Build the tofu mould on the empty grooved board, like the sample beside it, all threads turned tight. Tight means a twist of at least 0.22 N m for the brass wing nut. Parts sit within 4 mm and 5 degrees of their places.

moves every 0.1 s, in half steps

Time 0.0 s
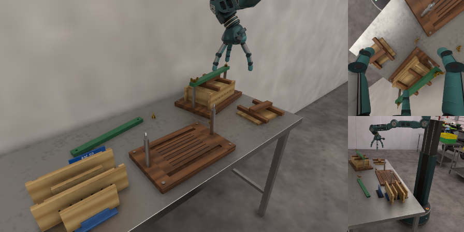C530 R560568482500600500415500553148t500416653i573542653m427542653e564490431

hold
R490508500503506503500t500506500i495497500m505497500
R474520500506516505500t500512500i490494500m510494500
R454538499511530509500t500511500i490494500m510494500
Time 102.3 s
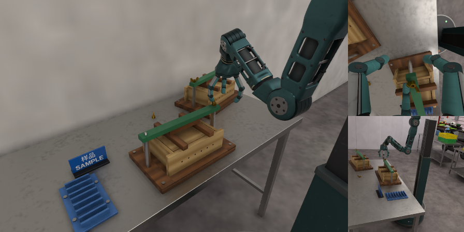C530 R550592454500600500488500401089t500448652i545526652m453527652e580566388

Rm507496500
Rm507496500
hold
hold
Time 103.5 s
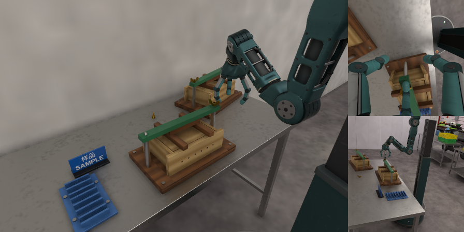C530 R555592449500600500487500401084t500448652i545526652m458524652e583566383

R486502455
R467502467m498501500
R455502486
R452502510m494503501
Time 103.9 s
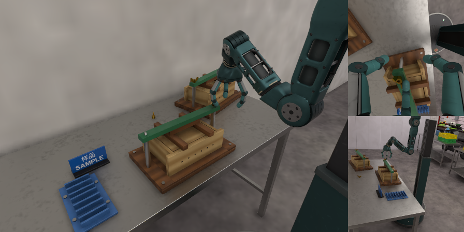C530 R549592444500600500488500401082t500448652i545526652m461523652e584566381

R461502528m493504501
R480500543m493504500
R502500546
R522500541m497502500
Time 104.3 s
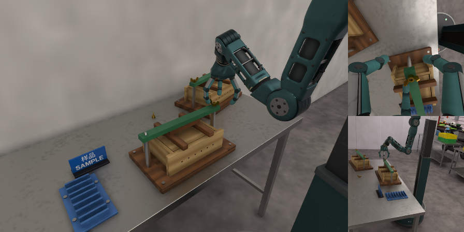C530 R546593452500600500488500401089t500448652i545526652m452528652e579566387

R537500526
R544500506m502499500
R543500486m504497500
R533500467m506496500
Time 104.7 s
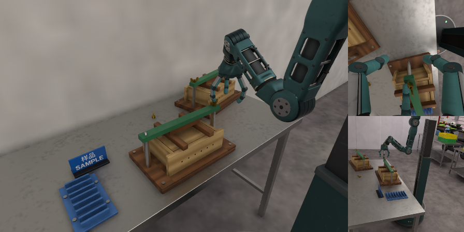C530 R554592453499600501487501401090t500448652i545526652m450529653e581566386

R518502453m507496500
R496502446m505497499
R478502455m504498499
R461504472
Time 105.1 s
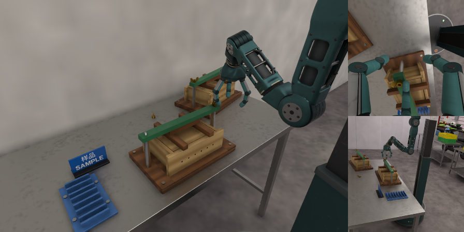C530 R553592444500600500487500401083t500448652i545526652m460523651e584566380

R454502498m497502501
R457502522
R473502537m495503501
R494500544m495503501
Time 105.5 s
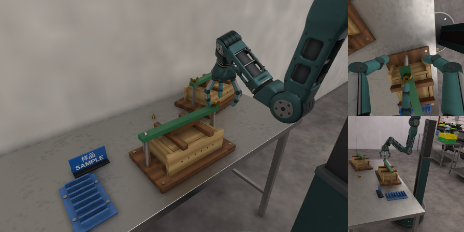C530 R545593448500600500488500401086t500448652i545526652m456525653e580566385

R512500539m496502500
R521500527
R525500515
R530500509m503498500
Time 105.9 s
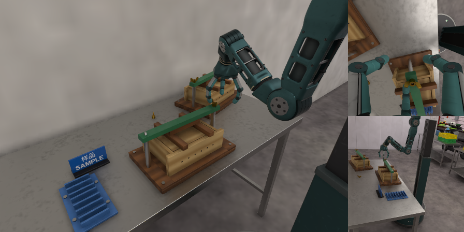C530 R549593453500600500488500401092t500448652i545526652m448530652e580566387

R528500505m506497500
R520500503m510494500
Rm511493500
Rm513492500
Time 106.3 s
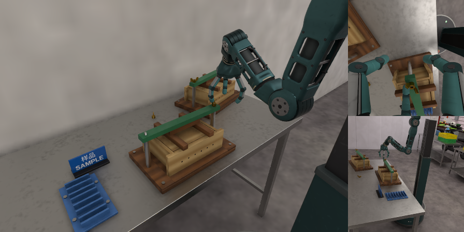C530 R552593454500600500488500401093t500449652i545526652m447531652e581566387

Rm515491500
R510500496m516491499
R516500491m517490499
R521500487m518490499
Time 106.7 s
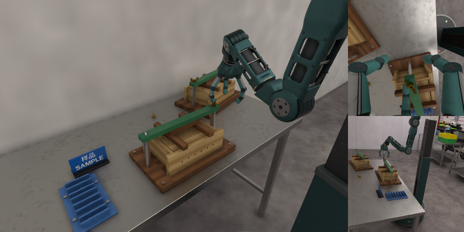C530 R552593453499600501487501401092t500449652i545526652m449530652e581566386

R521500481m519489498
R521500477m520488498
R519500475m521488498
Rm523487497
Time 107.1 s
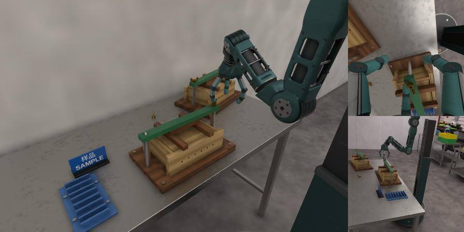C530 R553593453499600502484502401091t500449652i545526652m449529653e582566384

Rm523486497
R519502477m524486496
Rm525486496
Rm525485496
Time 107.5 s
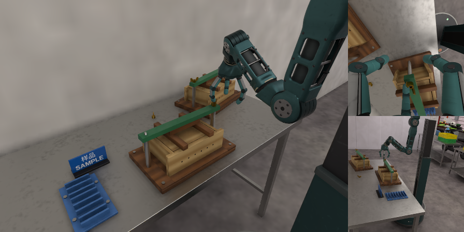C530 R552593453499600502484502401090t500449652i545526652m451528652e582566384

Rm526485495
R521502481m526485495
Rm527484495
R523500483m527484494
Rm528484494
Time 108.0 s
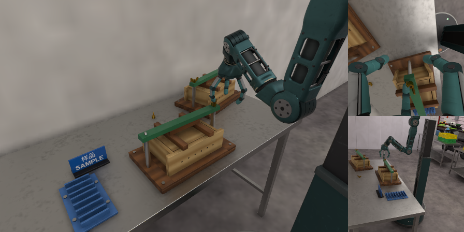C530 R552593453498600502484502401090t500448652i545526652m451528653e582566384

Rm529483494
hold
Rm530483493
R523502483m530482493
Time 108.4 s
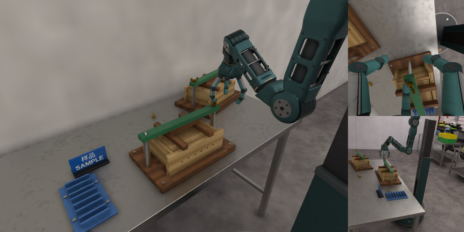C530 R552593453499600502484502401089t500448652i545526652m452528653e582566384

Rm531482492
R516500491m531482492
R506500502m531482492
R500498510m531482492
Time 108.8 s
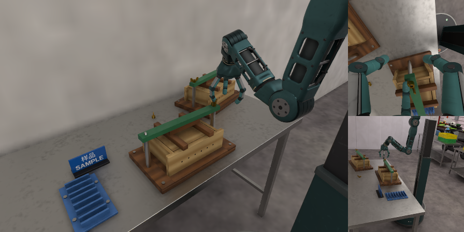C530 R551593453499600501485501401082t500448652i545526652m461523651e581566386

R496492512
R496482508m517490494
R494470504m487507505
R496464502m476514507
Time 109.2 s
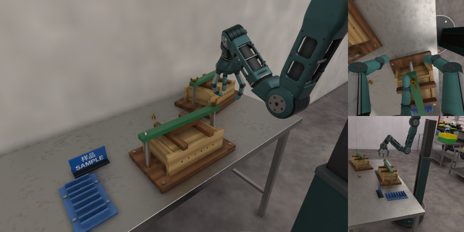C530 R551588455500600500487500401071t500448652i545526652m476514648e579565389

R496466500m476514506
R498476498m485509502
hold
R502498500
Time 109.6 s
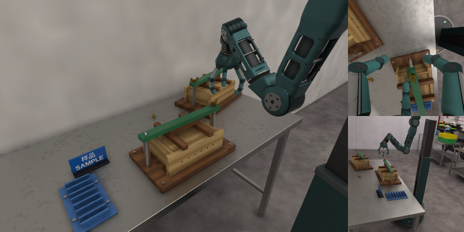C530 R550584455500600500488500401086t500448652i545526652m456525652e577565392

hold
hold
R500500500
R496498502500498500500t500504500i497498500m503498500
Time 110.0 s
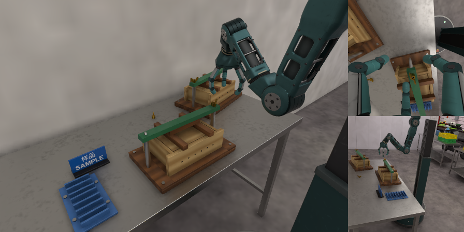C530 R550584455500600500488500401086t500448652i545526652m456525652e577565392

R484492509498490500500t500510500i492495500m508495500
R463488517498480500500t500512500i490494500m510494500
R437492523496470500500t500512500i490494500m510494500
R413504525496462498500t500512500i490494500m510494500
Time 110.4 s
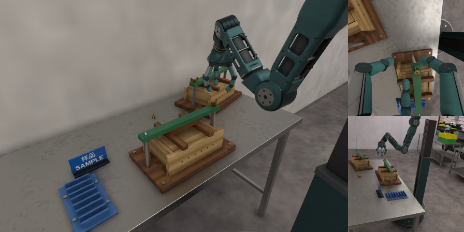C530 R541583458501600498504498400062t500462653i535520652m466520652e573563397

R395526520498456498500t500511500i490494500m510494500
R387548513500456498500t500505498i493496498m507496498
R386562505502460502500t500501500i499500500m501500500
R392564502502466504500t500502500i498499500m502499500
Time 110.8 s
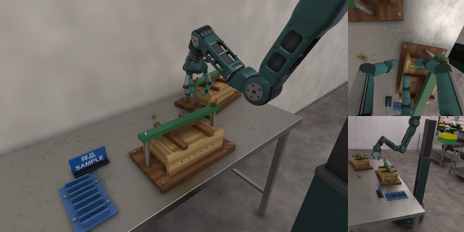C530 R518593461503600498533497406046t500469652i527516652m473515652e565561401

R406560498502472504500t500512497i487492496m513492496
R422550497502478504500t500500501i500500501m499500500
R442538498504484504500t500501500i499499500m501499500
R462526498502490504500t500495502i505503502m495503502
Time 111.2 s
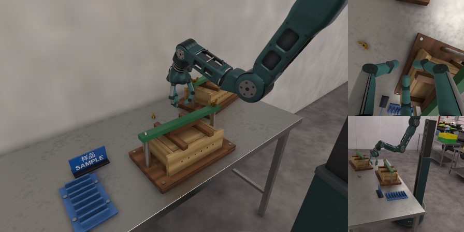C530 R504602461502600500546499411038t500473652i524514652m477514651e559559402

R482512499502496504500
hold
hold
hold
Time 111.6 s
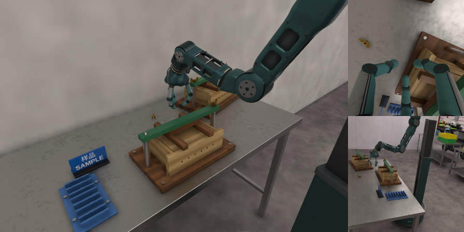C530 R502603460500600500547500412041t500471653i525514652m475514652e559559402

B502500501
B510500504
B524500509
B539501515
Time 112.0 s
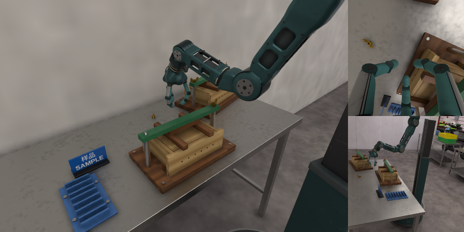C530 R499602464500600501548501413041t500471653i525515652m475514652e557559405

B551501520
B559501523
B563501523
B561501524
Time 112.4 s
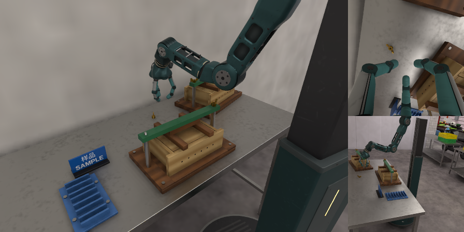C530 R484603479500600500553500415041t500471653i525515652m475514652e545559424

R500498496 B555501521
B544501517
B531501512
B516500506
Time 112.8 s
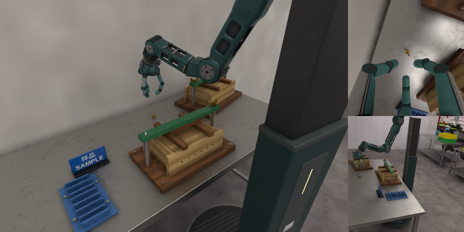C530 R470603492500600500558500418041t500471653i525515652m475514652e535559439

R505496495
hold
hold
hold
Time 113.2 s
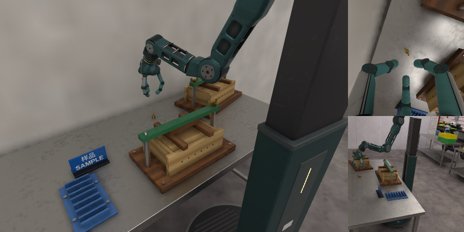C530 R471603491500600500558500418041t500471653i525515652m475514652e534559440

hold
R497518504
R498536498
R501554494
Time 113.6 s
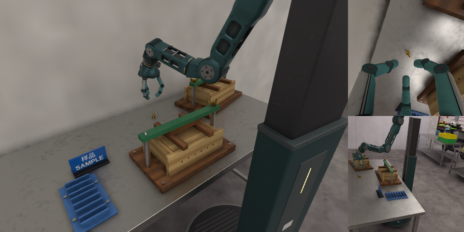C530 R470608491500600500558500418041t500471653i525515652m475514652e535559440

R499564494
R499572496
R498570498
R498556498
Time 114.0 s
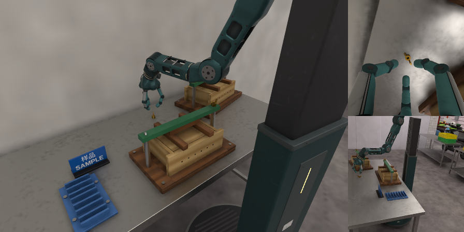C530 R470622490500600500558500418041t500471653i525515652m475514652e535559439

R498538498
R498518498
R500506500
R500500500
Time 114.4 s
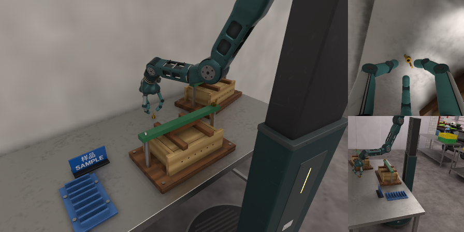C530 R470625490500600500558500418041t500471653i525515652m475514652e535559439

hold
R502502500
R506512501
R512522500
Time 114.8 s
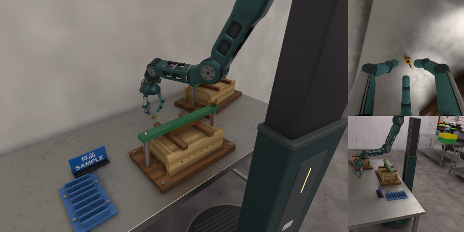C530 R471627490500600500558500418041t500471653i525515652m475514652e535559439

R512532500500502500500
R508538499
R502536500
R500528500
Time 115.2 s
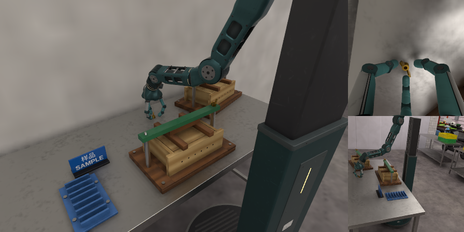C530 R472634490500600500557500418041t500471653i525515652m475514652e535559440

R500516500
hold
hold
Rt500503500i498499500m501499500
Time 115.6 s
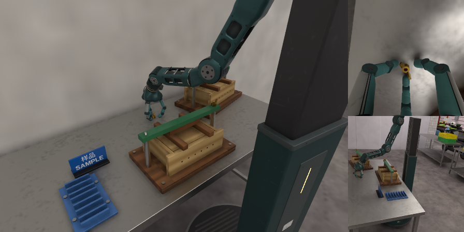C530 R472635490500600500557500418041t500471652i525515652m475514652e534559440

Rt500508500i493496500m506496500
Rt500512500i490494500m509495500
Rt500511500i490494500m509495500
Rt500505500i496498500m504498500
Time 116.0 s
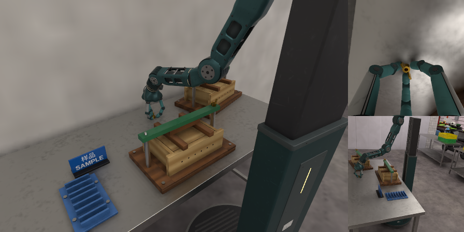C530 R472635490500600500557500418020t500483653i516509652m484510652e535559440

Rt500503500i496498500m504498500
Rt500503499i497498499m503498499
Rt500508496i490495495m509495495
R500502500t500512494i485491491m514492492
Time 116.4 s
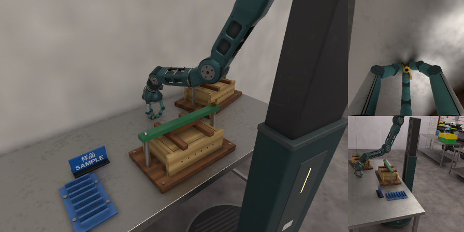C530 R472635490500600500557500418014t500486652i514508652m487508651e535559440

Rt500512494i484491491m513492492
hold
R500494500t500510495
R500486500
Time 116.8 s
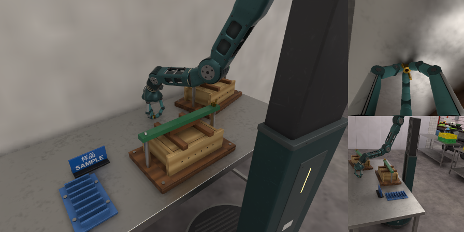C530 R472635490500600500557500418013t500487651i514508651m487507651e535559440

R498470498
R498458488500498498500
R497448457499492494500
R496446424497488491500
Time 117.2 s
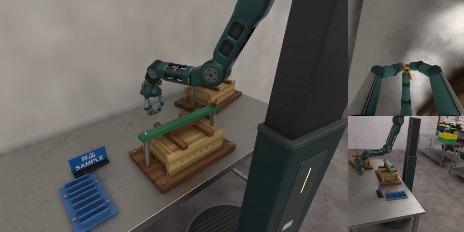C530 R472627487502600500559499419013t500487651i514508651m487507651e537560437

R496440400497484491500
R498436388497482491500
R499432384497480493500
R499432382495478495500
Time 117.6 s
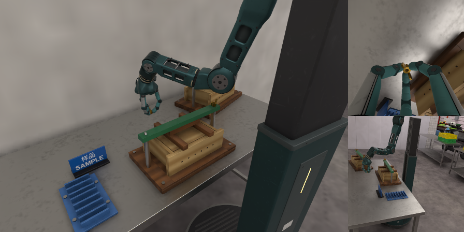C530 R471612462507600500570495428012t500487651i514508651m487507651e541563429

R501432385494476497500
R501432383496474497500
R503432383496472499500m513494493
R504434381496468501500i484491491m513494493
